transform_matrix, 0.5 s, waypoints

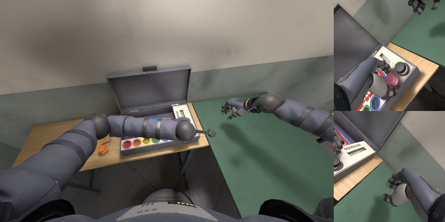R 512 -319 148, 0 0 -100, 93 36 0, 20, tips 15 29 124, 21 65 125, 4 64 125, -13 65 121, -28 66 109. L 439 -91 92, 0 0 -100, -99 12 0, 50, tips 15 -14 125, 24 -79 125, 6 -79 126, -10 -40 65, -21 -40 59. Base. Head 0 52. Camera 125 0 675, 62 0 -79, 0 -100 0
right matrix: -0.359 0.934 0.001 0.512 0.934 0.359 -0.001 -0.319 -0.001 0.001 -1.000 0.148; gripper: 0.020; thumb: 0.015 0.029 0.124; index: 0.021 0.065 0.125; middle: 0.004 0.064 0.125; ring: -0.013 0.065 0.121; little: -0.028 0.066 0.109
left matrix: -0.120 -0.993 0.000 0.439 -0.993 0.120 0.005 -0.091 -0.005 0.000 -1.000 0.092; gripper: 0.050; thumb: 0.015 -0.014 0.125; index: 0.024 -0.079 0.125; middle: 0.006 -0.079 0.126; ring: -0.010 -0.040 0.065; little: -0.021 -0.040 0.059
base: 0.000 0.000 0.000
head: 0.000 0.907

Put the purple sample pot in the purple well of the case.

right matrix: -0.359 0.934 0.001 0.512 0.934 0.359 -0.001 -0.318 -0.001 0.001 -1.000 0.148; gripper: 0.021; middle: 0.004 0.065 0.125
left matrix: -0.120 -0.993 0.000 0.438 -0.993 0.120 0.005 -0.088 -0.005 0.000 -1.000 0.116; gripper: 0.054; thumb: 0.015 -0.012 0.125; index: 0.024 -0.081 0.125; middle: 0.006 -0.081 0.126; ring: -0.010 -0.040 0.066; little: -0.022 -0.039 0.060
head: -0.003 0.907
